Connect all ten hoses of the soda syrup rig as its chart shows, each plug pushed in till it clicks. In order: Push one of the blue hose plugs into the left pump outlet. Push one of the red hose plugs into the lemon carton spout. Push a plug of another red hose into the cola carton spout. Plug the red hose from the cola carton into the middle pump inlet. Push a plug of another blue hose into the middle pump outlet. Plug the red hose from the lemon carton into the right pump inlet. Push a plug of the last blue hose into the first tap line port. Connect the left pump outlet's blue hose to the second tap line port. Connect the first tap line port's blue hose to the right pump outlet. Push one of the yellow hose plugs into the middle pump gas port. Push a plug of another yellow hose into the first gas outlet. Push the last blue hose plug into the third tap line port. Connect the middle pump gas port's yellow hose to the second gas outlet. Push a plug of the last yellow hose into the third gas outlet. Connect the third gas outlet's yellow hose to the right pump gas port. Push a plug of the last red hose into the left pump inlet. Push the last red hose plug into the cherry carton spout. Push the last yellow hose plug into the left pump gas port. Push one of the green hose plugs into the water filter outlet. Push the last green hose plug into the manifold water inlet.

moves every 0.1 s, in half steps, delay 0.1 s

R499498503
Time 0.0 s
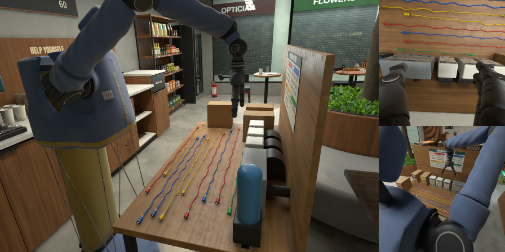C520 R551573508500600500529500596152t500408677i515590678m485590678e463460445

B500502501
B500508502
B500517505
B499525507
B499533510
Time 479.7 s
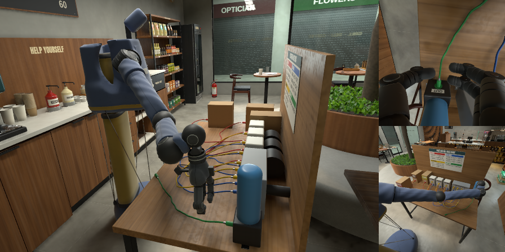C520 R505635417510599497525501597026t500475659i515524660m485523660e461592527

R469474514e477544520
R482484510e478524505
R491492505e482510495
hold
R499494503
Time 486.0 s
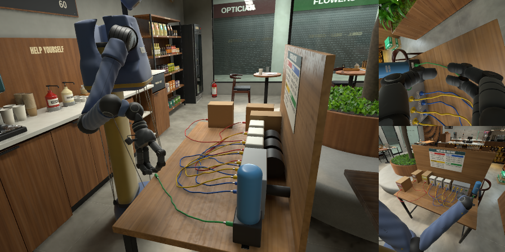C520 R460616445534581452431556545019t500478658i515520660m485520660e354597549

R473508575515460527500e420380412
R476508577515458527500e438384421
R478512578513456527500e455392430
R481516579513454527500e465394434
R485522580514454525500e473390435
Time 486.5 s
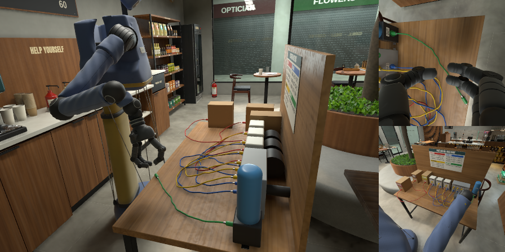C520 R454621465527592472408533519019t500478658i515520660m485520660e334569531

R486526578515452522500e484384434
R492532576517452522500e501392435
R495536573519452519500e521412441
R501538571519454519500e537410436
R502540568519456519500e553398429
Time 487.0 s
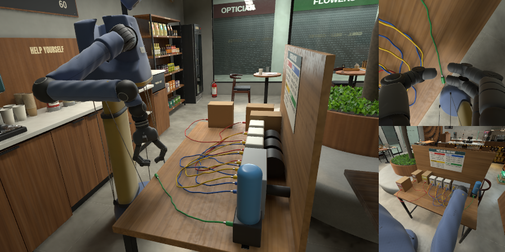C520 R450630486515599493403514481019t500478658i515520660m485520660e331542516

R503536562516458518500e564412436
R504532553514464517500
R502528541510472513500
R502528533507478510500
R501534523506486506500
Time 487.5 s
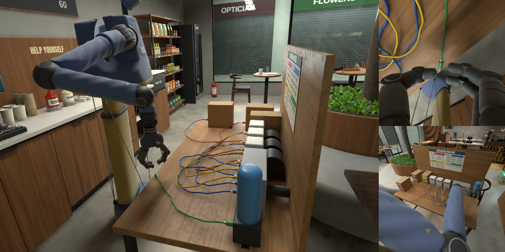C520 R450640500500600506412503452019t500478658i515520660m485520660e345525502

R502542512503492503500
R499538504
R499524503
R499510503
R499502503
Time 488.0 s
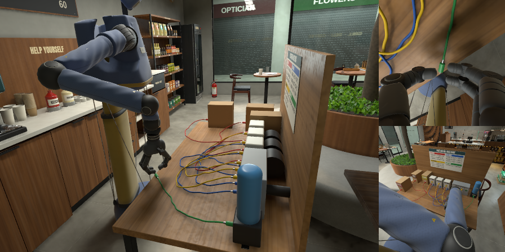C520 R450649502497600508415502447019t500478658i515520660m485520660e352524500

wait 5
R499498503
hold
hold
R501504502500498500500
R501514502500496500500
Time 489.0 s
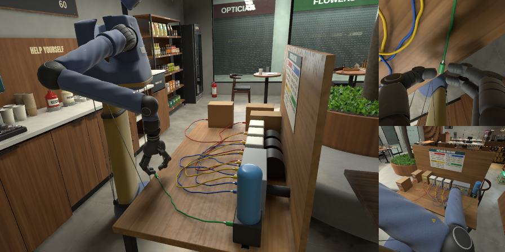C520 R450649502497600508415502447019t500478658i515520660m485520660e352525500

R501526502500492500500
R499534504500490500500
R501532504
R503522503498500501500
R506510505498506501500
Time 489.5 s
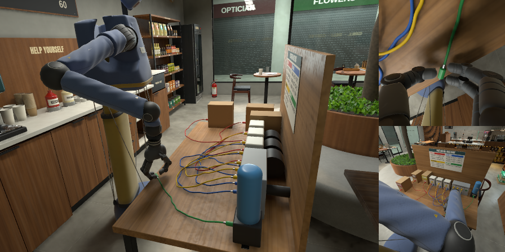C520 R451657502496600508418502443019t500478658i515520660m485520660e356525499

R509500508500510500500
R511498507500512500500
R511498507499512498500
R510496505499510498500
R506496506500508500500
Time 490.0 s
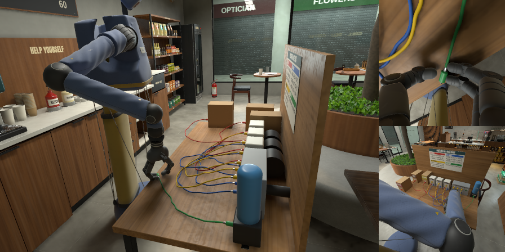C520 R453659503497600508414501449019t500478658i515520660m485520660e358526499

R506496505
R501498502500502500500
hold
hold
R494500502500498500500
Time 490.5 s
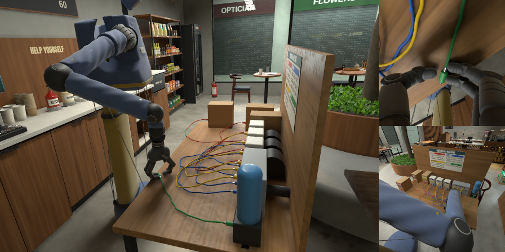C520 R454659504497600508412501453019t500478658i515520660m485520660e359527499

R492504502
R494508502500498500500
R496510501
hold
hold
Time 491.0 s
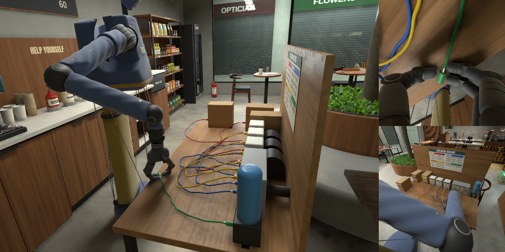C520 R454660504497600508412501452019t500478658i515520658m485520660e359527499

Rt500504501i500498502m500496500
Rt500505501i500497502m500495500
Rm500495500
Rt500503501i500497502m500495500
Rt500498501i500497502m500499500
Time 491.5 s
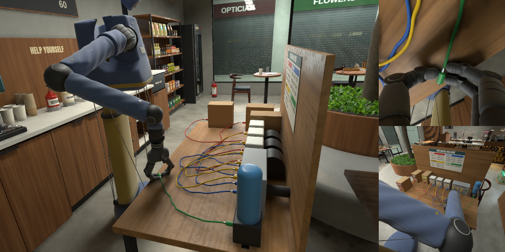C520 R453660504497600508412501452012t500483658i515517658m485516660e359527499

hold
Ri500497501m500501499
Ri500497502
hold
Ri500497502
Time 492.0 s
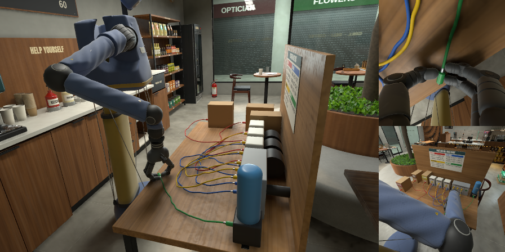C520 R453660504497600508412501452011t500482658i515515658m485516660e358527499

Ri500497502
hold
Ri500497501
Ri500497501
Rt500502500i500500501m500499500
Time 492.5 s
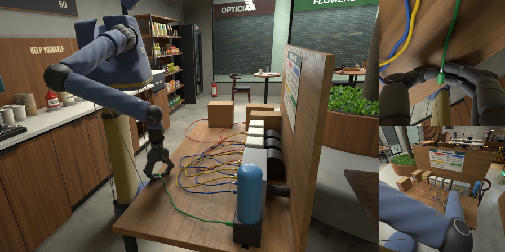C520 R453660503497600507412501452011t500481658i515513659m485516660e358527499

Rt500506498i500498500m500495498
Rt500509495i500494498m500492496
Rt500510495i500493498m500491496
hold
R501498504i500493498
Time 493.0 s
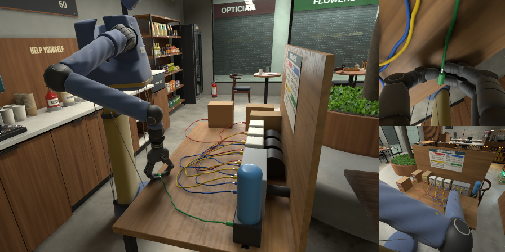C520 R453660504497600508412501452008t500484657i515513658m485515659e359527499

R501494504
R501482504t500509495i500492497
R499470503t500508496i500493498m500493497
R499464503t500506497i500494498m500494497
R499466503
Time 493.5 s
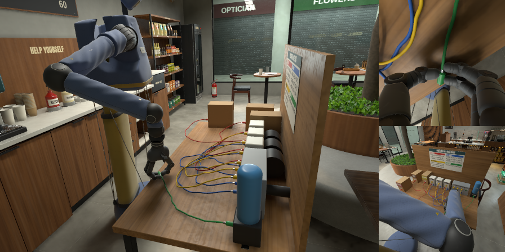C520 R454657504497600508412501452007t500484657i515513659m485515660e358526499

R499472503t500507497
R499482503
R499490503
hold
hold
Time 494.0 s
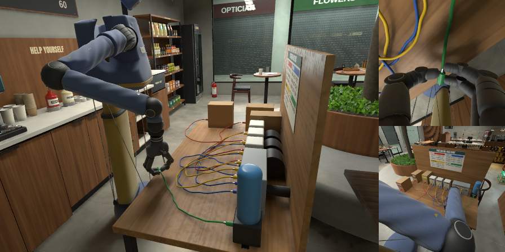C520 R453652504497600508412501452007t500484658i515513660m485515660e356525499

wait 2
R501496504
R502496506 B500499500
R502496508 B499498500
R501498510 B499496499
R502498512 B499496499
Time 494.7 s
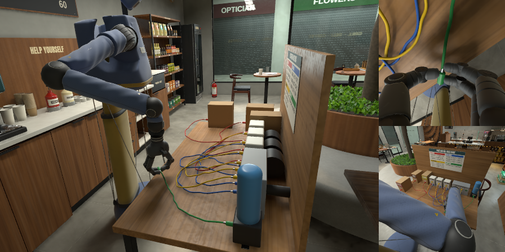C520 R454652504497600508413501452007t500484658i515513660m485515660e357525498

R504498513 B499495499
R507496515499498498500 B499494498
R507496517 B499493498
R504498520 B498493498
R507496521 B498492498
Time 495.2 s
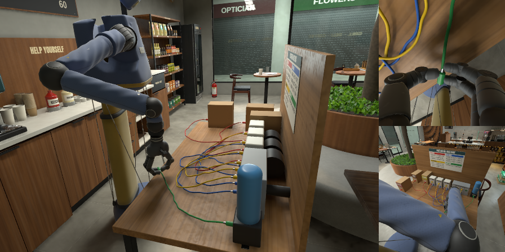C520 R454652504497600508413502451007t500484658i515513660m485515660e356525495

R507496523 B498491498
R510496524500498500500 B498490498
R512496526 B498490497
R510496526 B498489497
R511496528 B497488497
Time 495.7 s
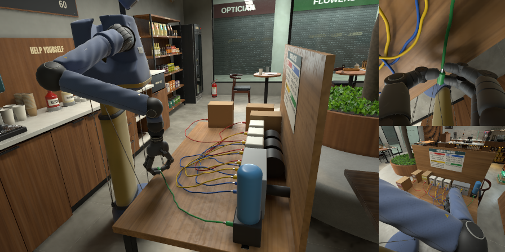C520 R454652504497600508413501451007t500484658i515513660m485515660e357524490

R511496530 B497488497
R514496531500498500500 B497488497
R514498531 B497487497
R516496533 B497486497
R515496533502498499500 B497486497
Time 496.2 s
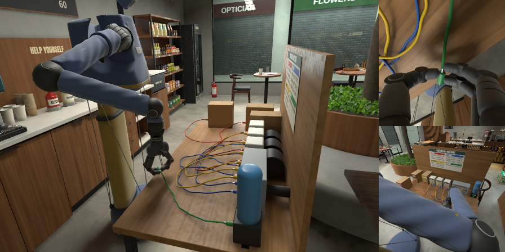C520 R454652504497600508413501451007t500484658i515513660m485515660e358524482

R515496535 B497486496
R513496536 B497485496
R513496536 B497484496
R516496537500498500500 B496484496
R518496536 B496484496
